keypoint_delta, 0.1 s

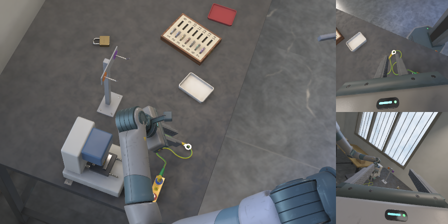R 491 1170 938, -97 7 -21, -22 -32 92, 128. L 139 1584 746, 55 82 19, 29 3 -96, 26. Camera 1671, 6 88 47, 100 -7 0

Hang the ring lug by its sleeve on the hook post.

R500500500501500500501500500 L502504531493503470509505474
